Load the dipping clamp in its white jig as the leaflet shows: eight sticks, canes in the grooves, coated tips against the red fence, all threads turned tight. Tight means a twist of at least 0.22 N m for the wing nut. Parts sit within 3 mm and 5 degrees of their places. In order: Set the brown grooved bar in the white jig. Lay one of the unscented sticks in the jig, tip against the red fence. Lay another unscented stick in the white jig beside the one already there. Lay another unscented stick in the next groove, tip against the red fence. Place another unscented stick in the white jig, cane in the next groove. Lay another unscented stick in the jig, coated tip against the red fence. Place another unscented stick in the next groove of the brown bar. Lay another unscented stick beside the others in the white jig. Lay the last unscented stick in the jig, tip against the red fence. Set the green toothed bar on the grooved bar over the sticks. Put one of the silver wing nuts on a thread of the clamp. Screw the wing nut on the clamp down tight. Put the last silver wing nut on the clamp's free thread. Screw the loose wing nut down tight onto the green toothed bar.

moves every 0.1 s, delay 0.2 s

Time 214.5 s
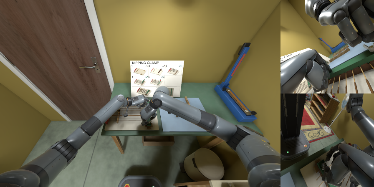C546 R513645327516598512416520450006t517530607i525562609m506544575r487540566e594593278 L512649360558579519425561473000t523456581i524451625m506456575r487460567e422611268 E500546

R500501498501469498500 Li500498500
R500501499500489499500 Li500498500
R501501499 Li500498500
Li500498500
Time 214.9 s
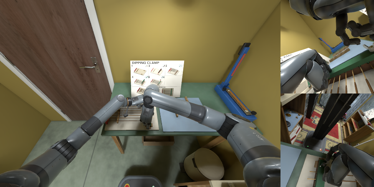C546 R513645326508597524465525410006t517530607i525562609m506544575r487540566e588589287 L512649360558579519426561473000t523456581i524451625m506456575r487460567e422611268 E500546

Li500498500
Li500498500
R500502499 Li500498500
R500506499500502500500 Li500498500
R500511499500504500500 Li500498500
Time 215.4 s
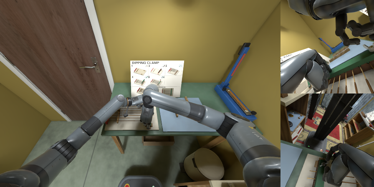C546 R513645326508597524467525409006t517530607i525562609m506544575r487540566e588588287 L512649361558579519426561473000t523456581i524451625m506456575r487460567e422611268 E500546

R501513500500503500500 Li500498500
R501512500500505500500 Li500498500
R500508500498525501500 Li500498500
R500504501497547503500 Li500498500
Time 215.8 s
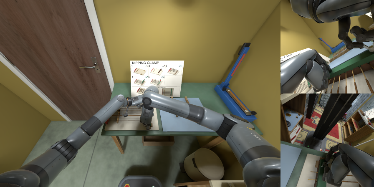C546 R513649326509597524463525410006t517530607i525562609m506544575r487540566e587590286 L512649361558579519426561473000t523456581i524451625m506456575r487460567e422611268 E500546

R502502502497556504500i500501500 Li500498500
R503501502497558505500 Li500498500
R503501501498559506500 Li500498500
R503501501500559505500t501499501 Li500498500
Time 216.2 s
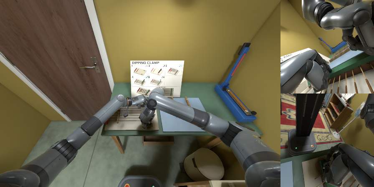C546 R513651327517598512419521444006t517530607i525562609m506544575r487540566e592594279 L512649361558579519426561473000t523456581i524450625m506456575r487460567e422611268 E500546

R503501500501558505500e503523466 Li500498500
R503501499502558505500 Li500498500
R502502498503558504500 Li500498500
R502502498504558503500i500499500e470533466 Li500498500
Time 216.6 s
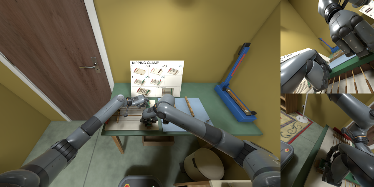C546 R514651327512599497405513527008t517529608i525564609m506544575r487540566e599602262 L512649361558579519426561473000t523456581i524451625m506456575r487460567e422611268 E500546

R501502497505558502500 Li500498500
R501502496506559501500 Li500498500
R500502496505558499500t501501500i500499500 Li500498500
R499502496503559499500 Li500498500
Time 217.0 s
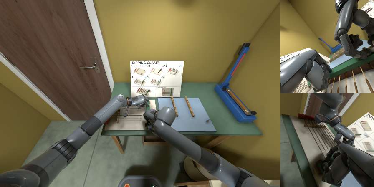C546 R515651327502600495459506591008t517529608i525563609m506544575r487540566e590616243 L512649361558579519425561473000t523456581i524451625m506456575r487460567e422611268 E500546

R498502496501559499500e442510519 Li500498500
R498501496500554498500t501502499e450503529 Li500498500
R498499497500535498500e464500525 Li500498500
R498496498500509498500 Li500498500
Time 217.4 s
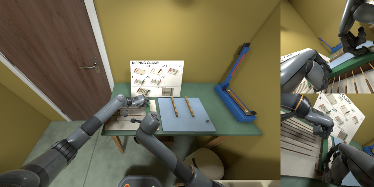C546 R515651326498600499544502590008t517529608i525563609m506544575r487540566e567624238 L512649361558579519425561473000t523456581i524450625m506456575r487460567e422611268 E500546

R499493500500480499500i500499499 Li500498500
R500491501499458499500e533495505 Li500498500
R501490502499449499500
R501491502499447500500t500499500i500501500 Li500498500
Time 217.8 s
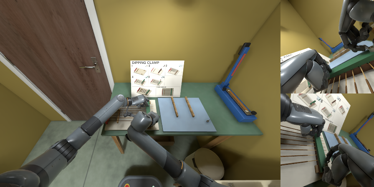C546 R515649326499600500559501580007t517530608i525563609m506544575r487540566e563625241 L512649360558579519426561473000t523456581i524450625m506456575r487460567e423611268 E500546

R499495501497447500500 Li500498500
R499499501495447500500t499499500e541477528 Li500498500
R499500502495446499500 Li500498500
R499500501495446499500 Li500498500
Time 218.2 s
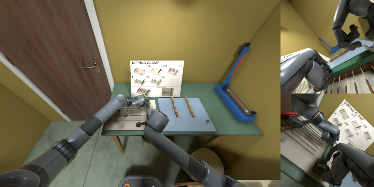C546 R515645326502600497487503599007t518530607i525563609m506544575r487540566e583620241 L512649361558579519425561473000t523456581i524451625m506456575r487460567e422611268 E500546

R498500500496447498500 Li500498500
R498501500497447497500 Li500498500
R498501500498447497500 Li500498500
R497500499498447496500e490478548 Li500498500
